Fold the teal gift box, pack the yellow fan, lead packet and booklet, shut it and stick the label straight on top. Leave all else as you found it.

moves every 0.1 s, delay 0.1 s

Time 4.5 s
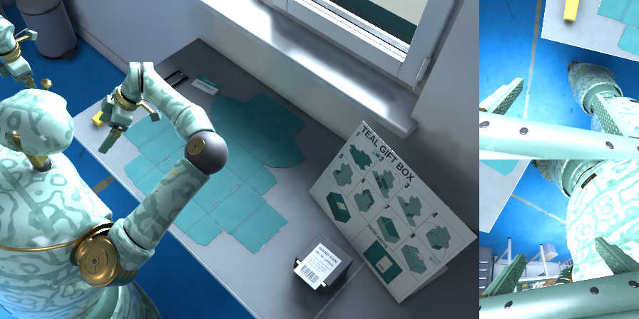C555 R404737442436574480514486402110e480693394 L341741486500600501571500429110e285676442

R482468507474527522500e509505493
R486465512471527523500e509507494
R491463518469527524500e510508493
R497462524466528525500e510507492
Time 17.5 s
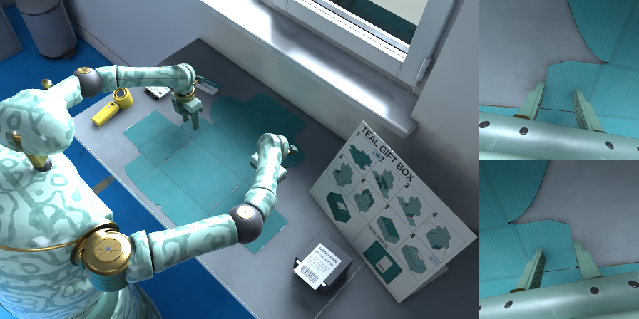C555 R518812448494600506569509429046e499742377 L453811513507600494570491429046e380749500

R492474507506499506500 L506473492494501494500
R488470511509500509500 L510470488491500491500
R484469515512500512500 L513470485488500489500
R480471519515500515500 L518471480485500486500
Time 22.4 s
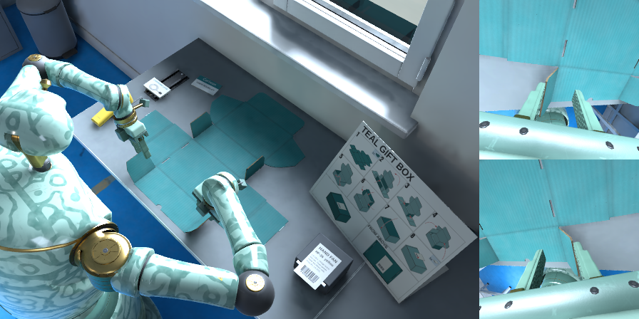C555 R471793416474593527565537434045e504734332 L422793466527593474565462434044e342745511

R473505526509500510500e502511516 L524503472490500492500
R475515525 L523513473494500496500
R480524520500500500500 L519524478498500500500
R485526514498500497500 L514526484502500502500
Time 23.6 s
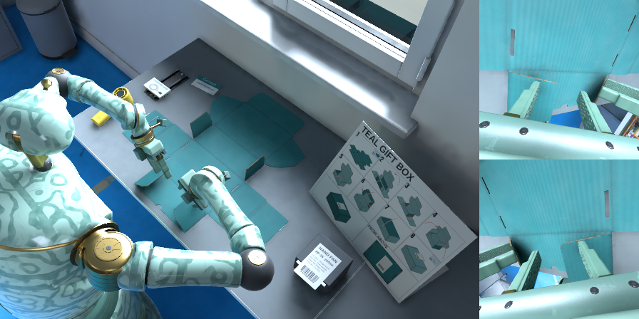C555 R459800432467589533562546437060e505740348 L437799454533588467562453437060e356754507

R560470482491500492500 L484471560509501509500
R566491471491500492500 L472492567508500509500
R568504463491500492500 L464505569508500508500
R567509460492500492500 L462510568508500508500
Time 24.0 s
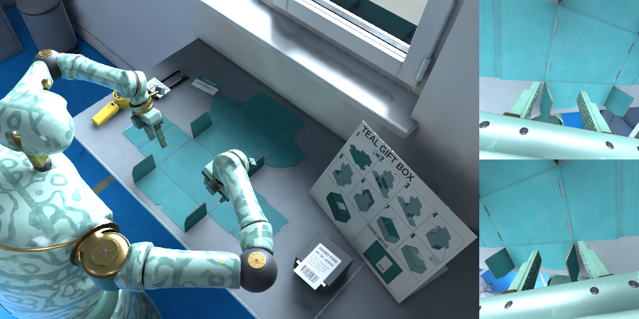C555 R483788425478595523566532432060e506730342 L431787477523595478566468432060e350740511

R567515459492500491500 L462516567508500508500
R563522461492500491500 L464522564508500508500
R548533470492500493500e499507495 L472534549508500508500
R532541480493500494500 L481542532507500506500
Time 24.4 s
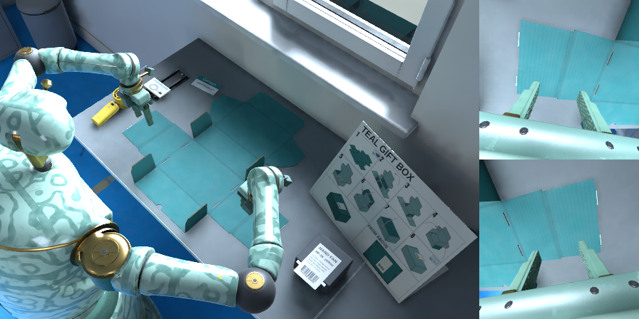C555 R510794409489599512569516430060e504731332 L416794504512599488569483430060e337739512

R516537490 L491538515504500504500
R504527497 L497528504
R499518500 L500518499
R498513500500500499500 L500513499
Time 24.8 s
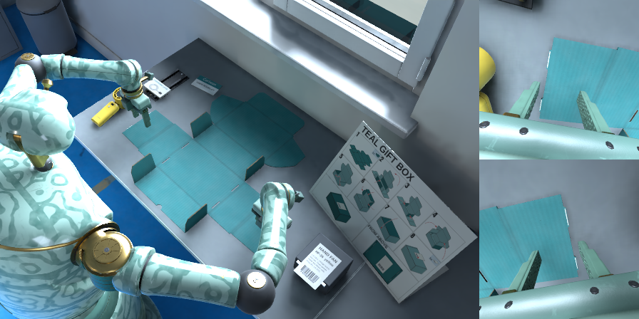C555 R518809404494600506570508429060e504735334 L411809513506600493570491429060e336745511

R500506500 L500507500
R499502500
hold
hold
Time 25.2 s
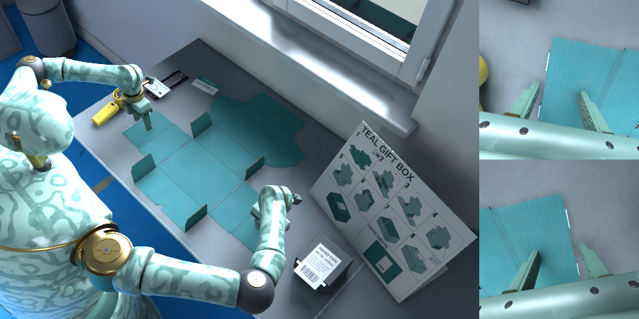C555 R518812404495600505570508429060e504737334 L411812513506600494570492429060e337746510

R496501505 L504502495
R493501510 L507501492
R493501509 L506501492
R496500505501499501500 L503500496499500499500
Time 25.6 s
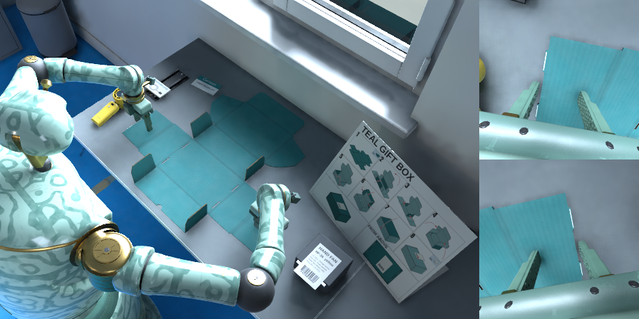C555 R517812406495600505570507429061e505737336 L412812512505600495570493429061e338746510

R497496503 L502496497
R497490504 L503490496
R495481505502499502500 L504481495498500498500
R493473506504500504500 L506474493496501496500
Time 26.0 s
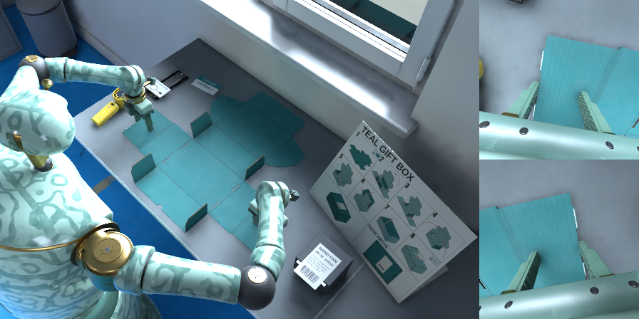C555 R517811407495600504570506429062e505736336 L412810511505600495570493429062e338746511

R489467510508500507500 L510468489492501492500
R485465514511500511500 L513464485489500489500
R481465519514499514507 L518465480486500486507
R477468523516499516500 L522468476483501484500
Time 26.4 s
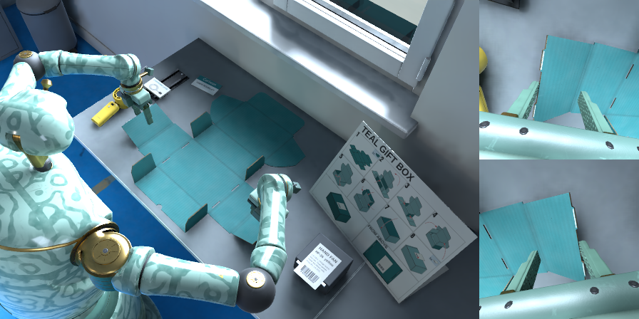C555 R514798409488598512569517430063e504732333 L415798509513598487570482431063e336741511

R473475527517500517500 L525475472483501484500
R470483530516500516500 L528483469484500486500
R469494531512500512500e501505507 L529493467487500489500
R470505530508499508500e502506513 L528504467491500493500
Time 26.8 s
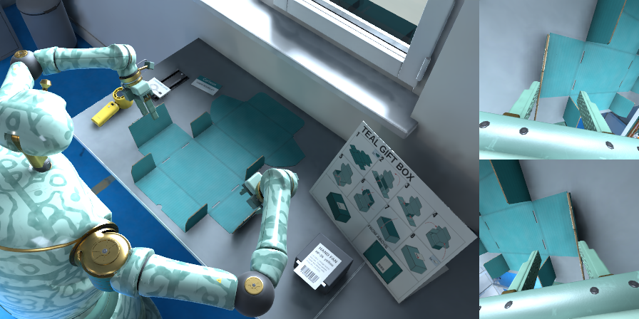C555 R504786419468589532563545436060e504732332 L425786499533589469562455436060e335742511

R473519527502499503500 L525518470496500499500
R477530523498500499500 L523530475500500503500
R482531517 L518531482
R486531512500500499500 L511531486501500500500
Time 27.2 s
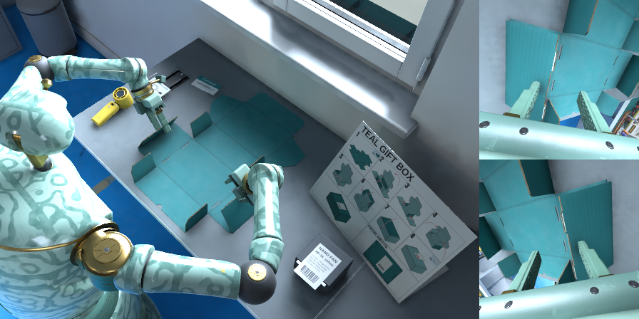C555 R493792431464586535561550439060e505735340 L436792488536586464561449439060e344747510

R491531508 L507530490
R494527505 L505527494
R497517501 L502517497
R499503499 L499504500
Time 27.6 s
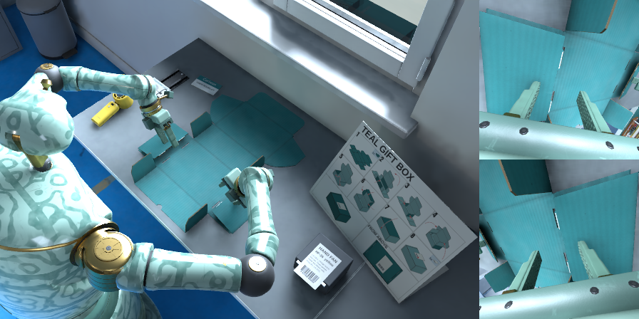C555 R489805435465587535561550439060e505741345 L440804483536586464561450438060e348753508

R502483496498496498500 L495483504502500502500
R503465494496490494500 L490464508505501505520
R498460499494477489500 L485452507511507508500
R490465507493464486540e501473540 L480451502516515511500
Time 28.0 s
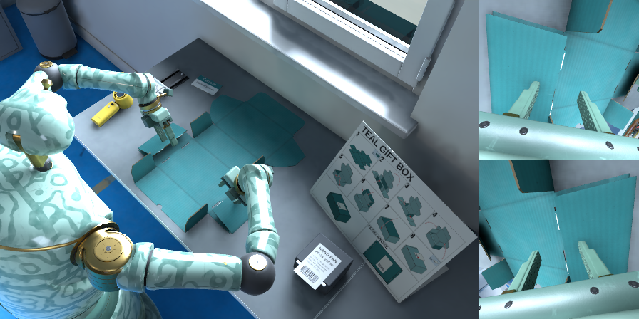C555 R489799434466589531567546442060e505738345 L438799485533589467562453437074e348749509

R484476514494456484540e498478549 L477462493518527509500
R481486517497454484538e494485549 L474477485517537506500
R480494520499454484500 L473487480515542504500
R479498522501454484500 L474491478514543503500
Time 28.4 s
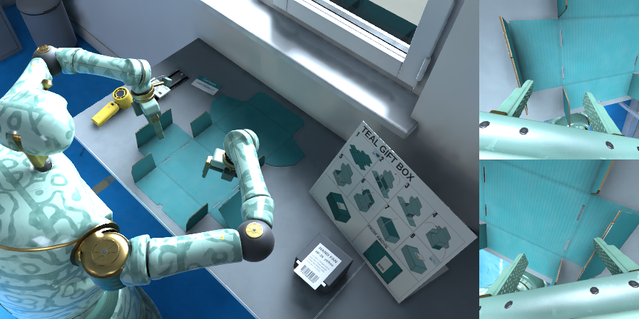C555 R484789438476597507596525487106e505730363 L429784482513597482539478411080e353736511

R477505524502454485500 L476494477512544503500
R476513526502456487500 L480497475510545502500
R476530526502464491500 L485500473507545501500
R478544522502474496500 L489503471505545501500
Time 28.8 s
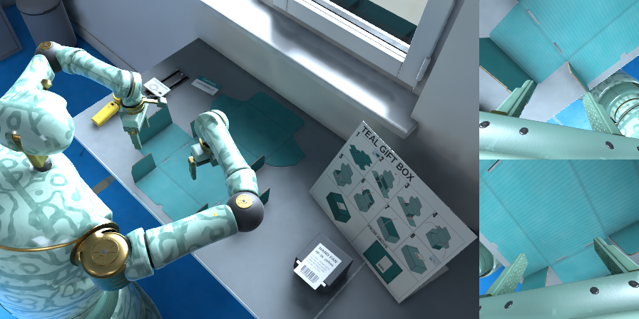C555 R474791448496600499586504550106e499731381 L420781472502600495479496402080e356733511

R486544513501486499500 L493508470503545500500e520516494
R494536505501495499500 L497514470501543500500e520524492
R498528500 L498529473500537500500e515536490
R500520499 L499542478500528499500
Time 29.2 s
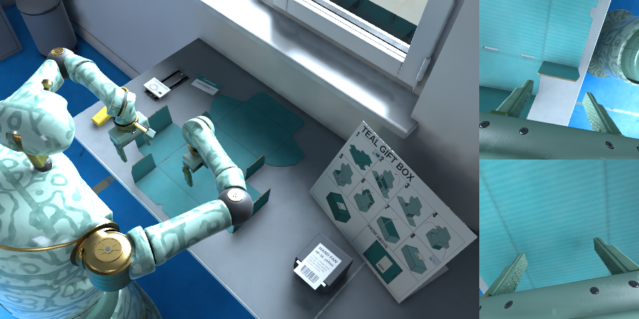C555 R468808455500600499571500571106e493743389 L417785460500600500424500435080e364739509

R500511499 L499541487500515499500
L500531496
L500517501
hold
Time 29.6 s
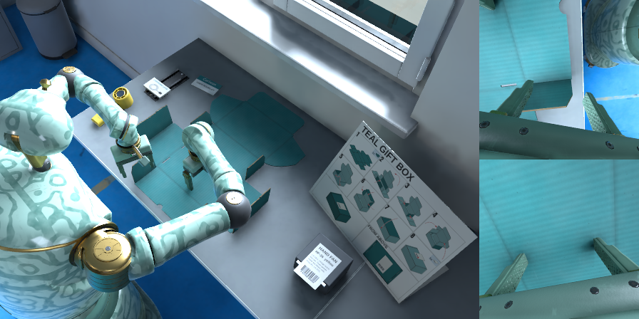C555 R468812455500600500571500571106e493745388 L417800454500600500410501457080e366753505

L500500500
R500507500
hold
hold
hold
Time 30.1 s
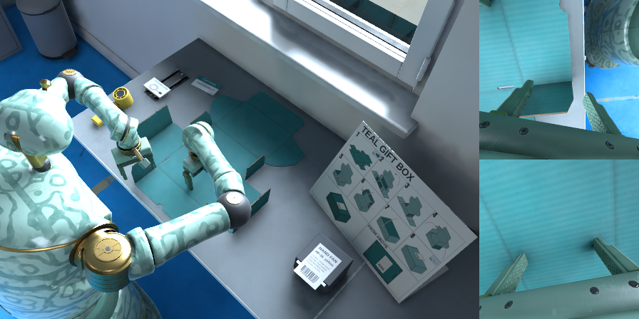C555 R468812455500600500571500571106e493745388 L417802454501600500410501457080e365755504

L501500501
L502500502
hold
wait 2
L507500504499500501500
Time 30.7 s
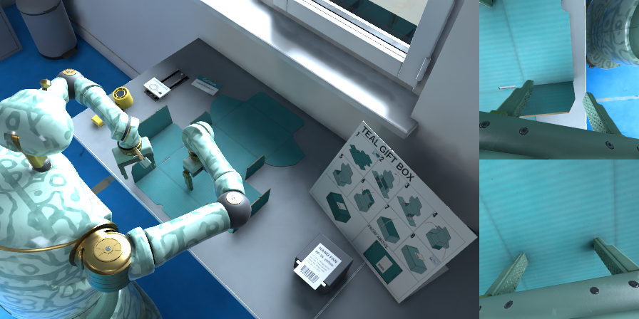C555 R468812455501600500571500571106e493745388 L417802455501600500410501456080e365755504

L514500507499499501500
L513496507
L508490506
L507487508
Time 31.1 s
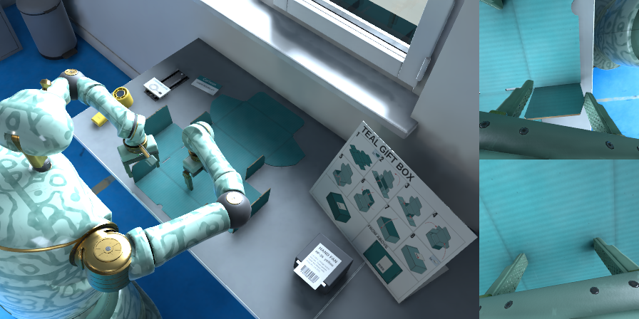C555 R468812455500600500571500571106e493745388 L421801456499600499410499456080e367754504

L509486509
L511485511
L514484514e505491501
L517484517
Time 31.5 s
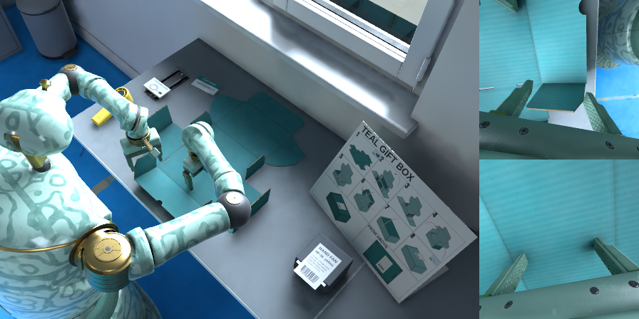C555 R468812455501600500571500571106e493745388 L424796459499600499410499456081e369749505

L519485520
L521488522
L523491524
L524495525
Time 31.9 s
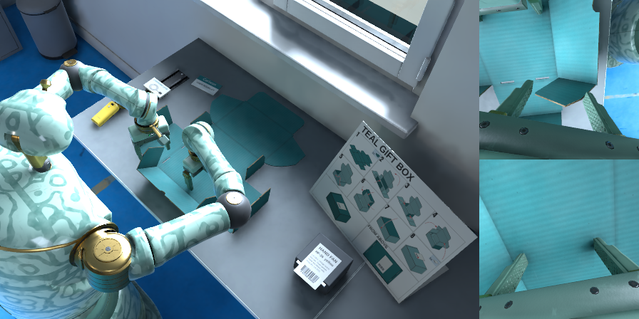C555 R468812455501600500571500571106e493745388 L431789466499600499411499455081e371745505

L524499524
L522503522
L520506520e508509494
L515507516e506510495
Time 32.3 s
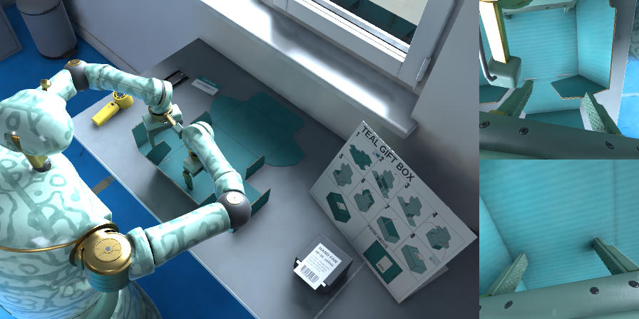C555 R468812455501600500571500571106e493745388 L440788476499600499411499455080e375745504

L512504512e505506496
L514490514501496499500
L520478519501490499500
L530482529500480500500
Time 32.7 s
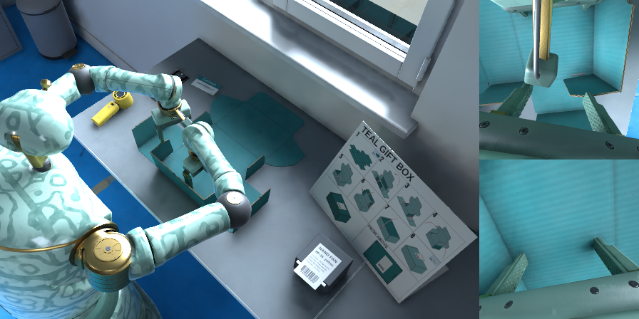C555 R468812455501600500571500571106e493745388 L446788482499600499411499454080e378746502

L538494536500470500500
L542504540500466500500
L540511538501467500500
L531529530501475500500
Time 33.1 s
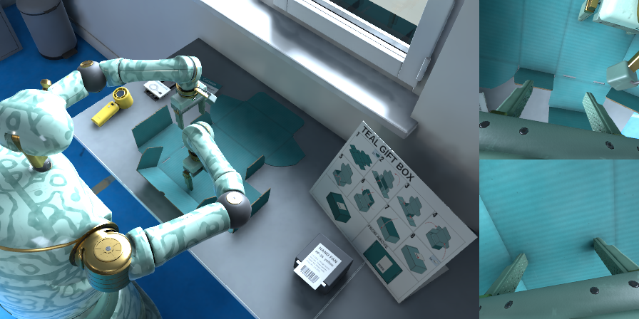C555 R468812455501600500571500571106e493745388 L460783496499600499435498424080e389739496

L521544520501484499500
L512545511501492499500
L506534506
L503519502
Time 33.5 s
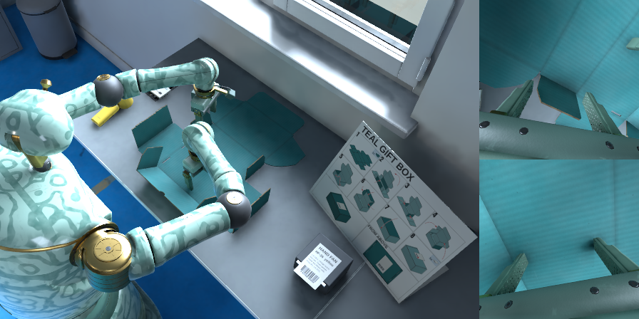C555 R468812455501600500571500571106e493745388 L469797505499600499457498410080e401742484

hold
hold
L500501501
hold
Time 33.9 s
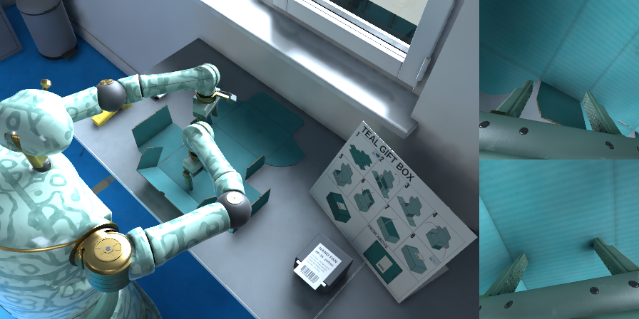C555 R468812455501600500571500571106e493745388 L470802506499600500457499410080e402744483

hold
L500501500
hold
L500501500
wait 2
L496500498
L491498495500500499500
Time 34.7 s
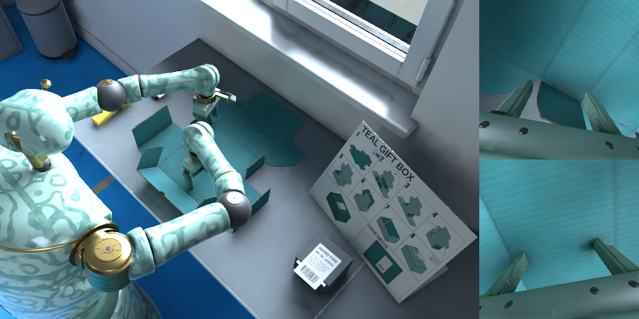C555 R468812455500600500571500571106e493745388 L470802506500600500457500410080e402744483

L490494495
L492490495500500500500
L493488493
L492486492
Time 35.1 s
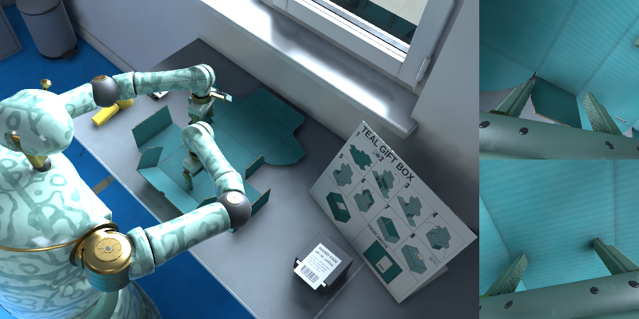C555 R468812455500600500571500571106e493745388 L467800504501600500456501410081e395746489

L490485490
L487484488
L484484484
L481486482
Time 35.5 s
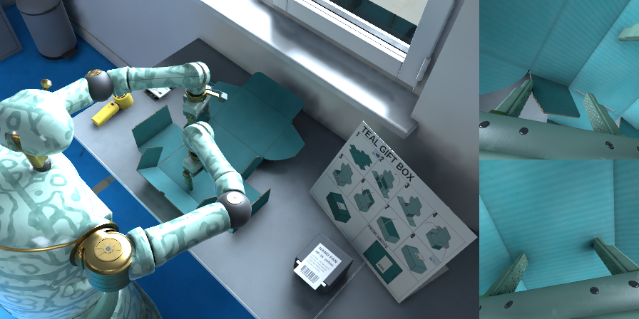C555 R468812455500600500571500571106e493745388 L463794500501600501456501410081e391744494

L479489480
L477492478
L476496477
L476499477
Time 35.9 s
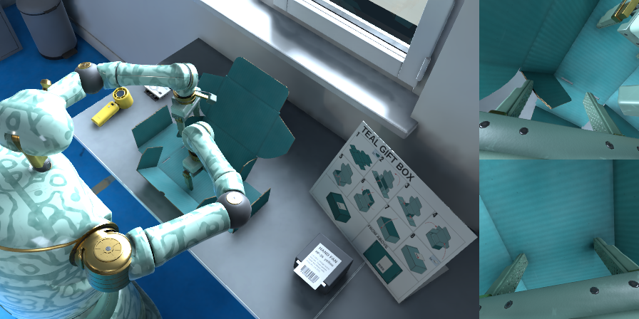C555 R468812455500600500571500571106e493745388 L455788492502600501456501410081e383742500

L478503479
L481506481
L485507485
L489506490
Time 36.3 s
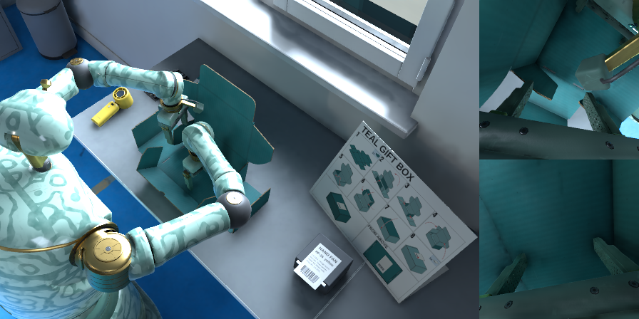C555 R468812455500600500571500571106e493745388 L446788483501600500457501410080e377742503

L494504495
hold
hold
L500501500500500501500
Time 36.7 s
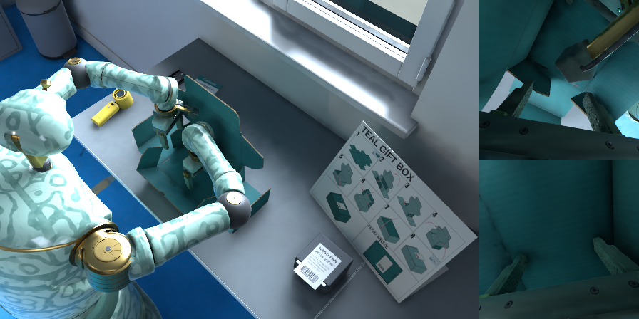C555 R468812455500600500571500571106e493745388 L443790480501600500457500410080e375742504

hold
hold
R501488498500500500500 L501503498
R501467496 L502505497
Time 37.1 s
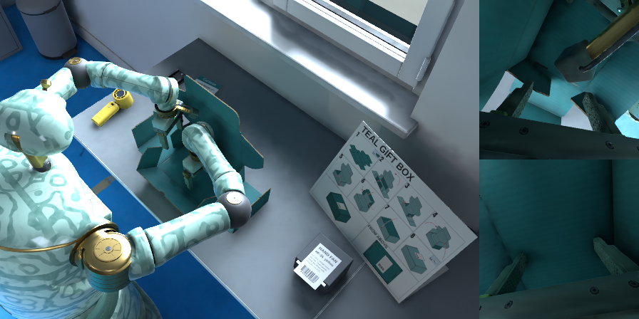C555 R468812455500600500571500571106e493745388 L443790480500600501457501410080e375742504

R501447494500500500500 L501505496
R502442489500500500466
R503449474
R504463457499500501500
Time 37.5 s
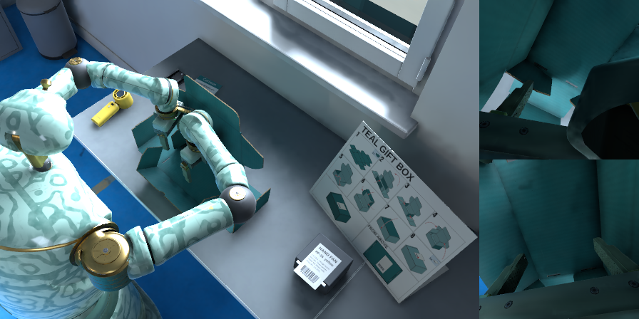C555 R468794452501600501570499571098e496734386 L444790480501600502457502410080e376742504

R505478444
R505491439
R505504441
R504513449
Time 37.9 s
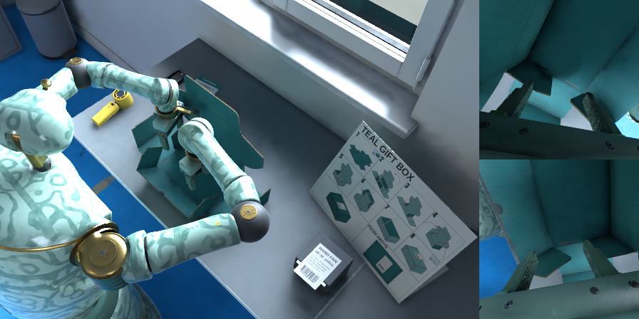C555 R470784432500600501570499571072e503726367 L444790480501600502457502410080e376742504

R502519467
R501519488
R503512502
R507502507
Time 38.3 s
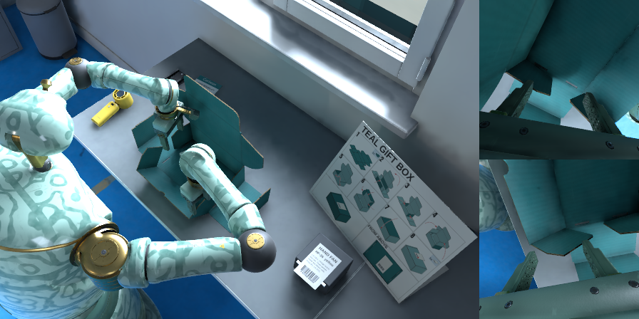C555 R471790418500600500570500571072e506730355 L444790480501600502457502410080e376742504

R511494511
R515492515
R517494517
R518496517
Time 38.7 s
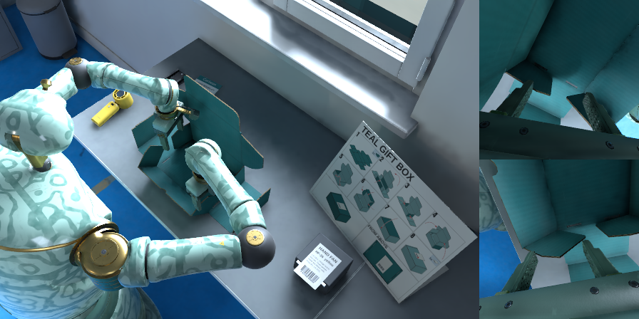C555 R475789422500600500570501571073e505730357 L444790480501600502457502410080e376742504

R518499518
R518501518
R517504518
R516506516501500499490
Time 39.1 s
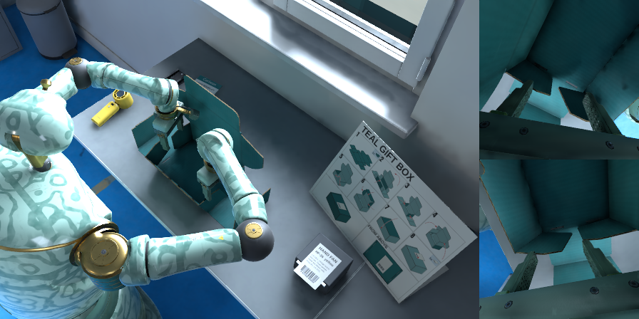C555 R483788429499600499570501571073e505730361 L444790480501600502457502410080e376742504

R513508513
R508508508
R504506503
R501504501 L500504499
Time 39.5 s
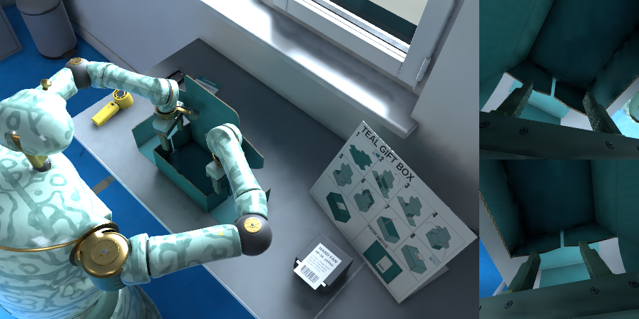C555 R488790435500600499570501571062e504731365 L444790480501600502457502410080e376742504

hold
hold
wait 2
L494488503498494501470
L486474509498487501500
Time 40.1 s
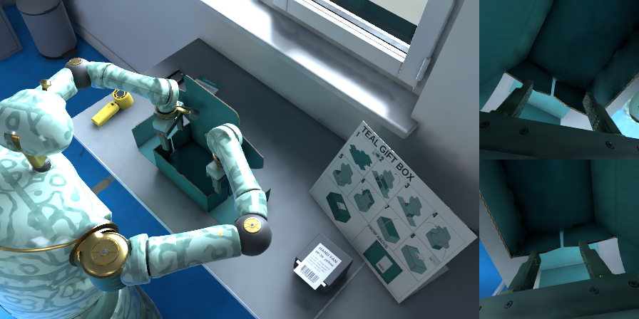C555 R488790435500600500570501571062e504732365 L444790480501600502457502410078e376742504

L478472519499474501500
L472480526499463501500e468479514
L472489530498457500500
L474497530496456500500
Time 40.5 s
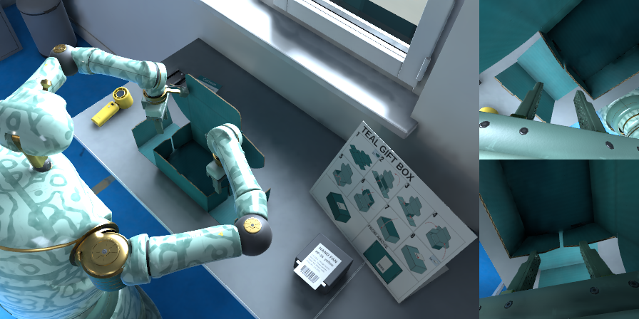C555 R488790435500600500570500571063e504732365 L434780487501600500497500400050e367733508

L479505527495456499500
L483513525494458498500
L487529521494464498500
L491541516495473498500
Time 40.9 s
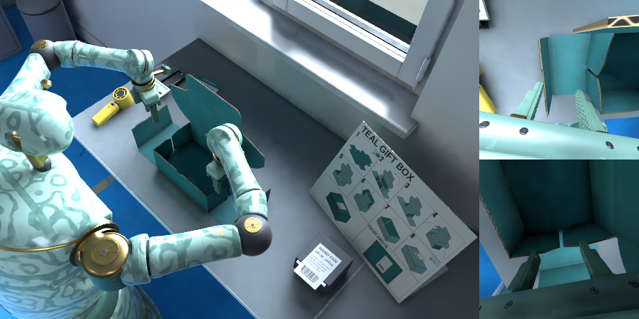C555 R488790435500600500570500571063e504732365 L425784499506600494556492418050e352732512

L496540508497485499500
L499530503499494500460
L500516500500499500460
L500506500501501500464
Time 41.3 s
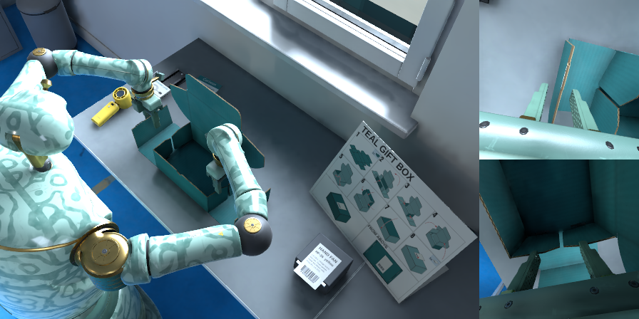C555 R488790435500600500570500571063e504732365 L424798502508599491571488430021e347740512

hold
hold
hold
L503491498501500500500
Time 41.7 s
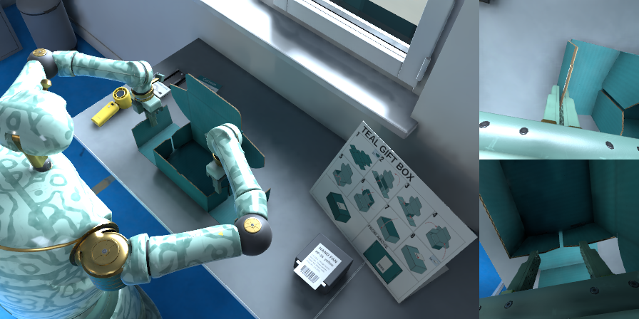C555 R488790435500600500570500571063e504732365 L423799502507599492571489430002e347740511

L504483496503500502500
L508475492506501505500
L512471488509501508500
L518468483511501509500
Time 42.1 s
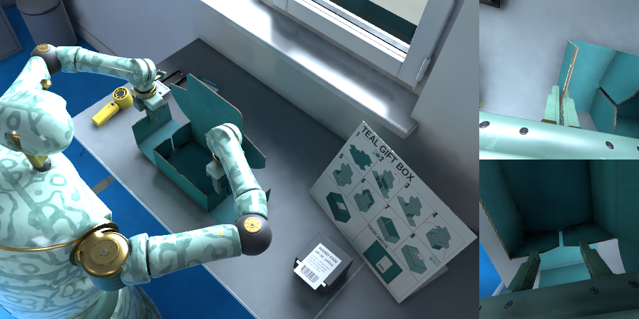C555 R488790435500600500570500571064e504732365 L425792501500600499572499430002e352736512

L522470479511502509500
L523474477508502507500
L521479478506501504500
L518485481504501503500
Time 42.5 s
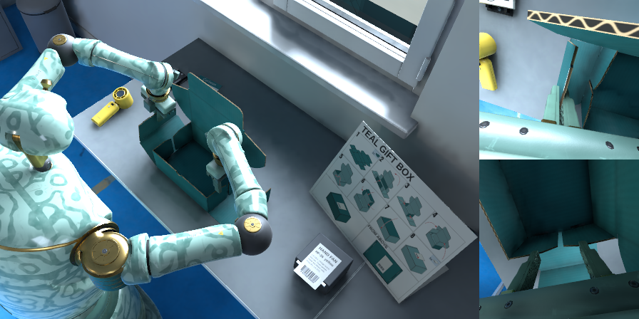C555 R488790435500600500570500571062e504731365 L432780493485598513570520432002e370722507

L513492486503502501540e519494490
L503500497500502498540e500505501
L493506508497501496536e483512510
L489508512497500496500
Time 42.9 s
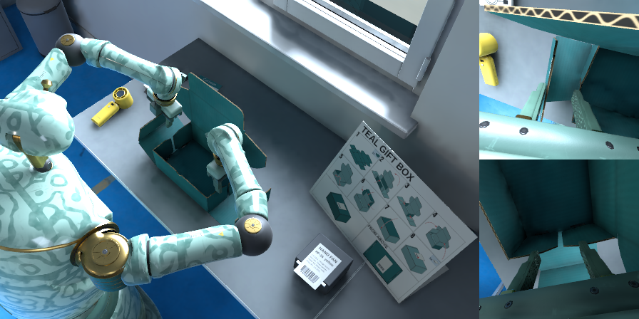C555 R488790435500600501570500571062e504732365 L436778490484597516569523432046e378719503

L490505510497500497520
L490494509495500495500
L487483513492500492520
L480480522487500487500
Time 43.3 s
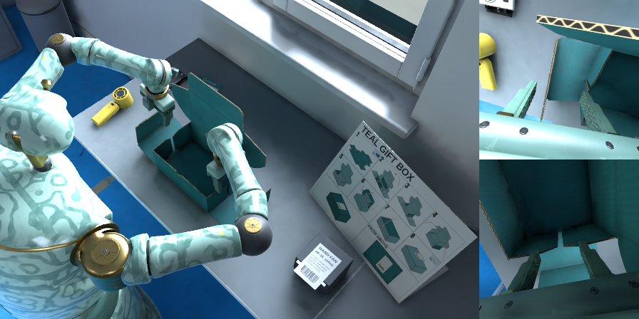C555 R488790435500600501570500571062e504732365 L431778494490599510571514430084e369722507

L473486528482500483500
L469499531479500480500
L470513530478500479500
L477529523478500479500
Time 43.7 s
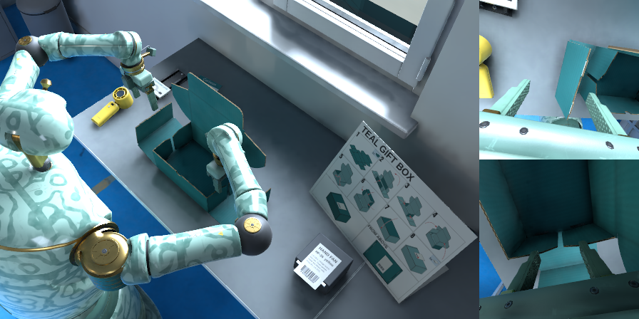C555 R488790435500600501570500571062e504732365 L420774506516597484569477431090e343729512

L487538514479499480500
L496537504484499484500
L501528499490499490500
L503516497495500495500
